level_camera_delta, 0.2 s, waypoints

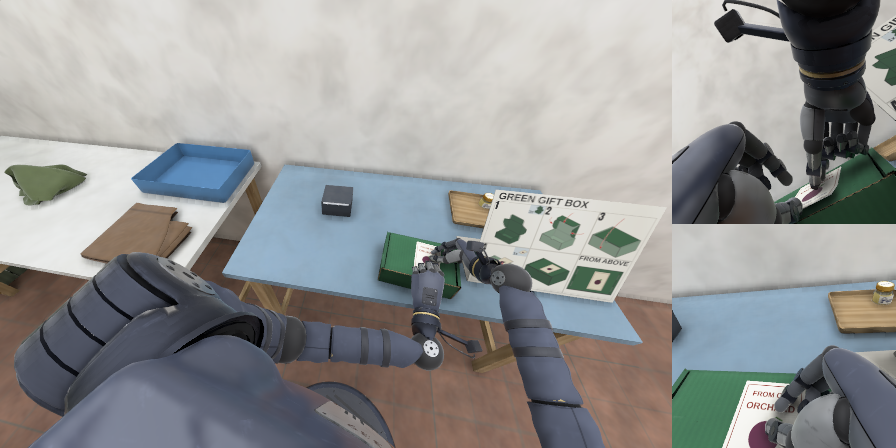R 306 582 394, -58 75 31, 46 -2 89, 1, tips 16 35 124, 16 58 125, 7 44 72, -10 41 64, -21 39 58. L 268 570 331, 24 53 81, -9 84 -53, 5, tips 15 -32 124, 16 -61 125, 6 -43 74, -10 -40 66, -21 -39 60. Base. Head 35 48. Camera 674, 0 74 67, 100 0 0

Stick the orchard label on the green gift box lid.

R500501500499500500501t499500500i500502500m500500501r500500500l500500501 L497497496500500500499t500500500i501500500m500500500r500500498l500500500 B500500500
